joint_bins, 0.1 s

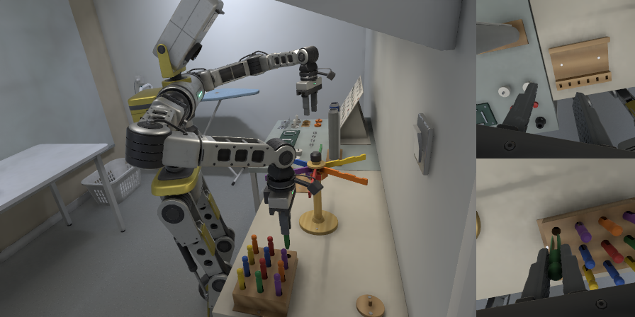R joints -37 95 19 110 -93 72 40, 345 -433 137, 0 0 -100, -29 -96 0, 14. L joints 97 22 -88 76 95 -96 -168, 517 98 282, 1 0 -100, -66 -75 0, 45. Torso joints 468. Base. Camera 301 -1077 628, -7 91 -40, 99 2 -13

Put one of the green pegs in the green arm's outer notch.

140 122 134 130 131 147 127 0 128 128 128 128 128 128 128 103 128 128 128 128
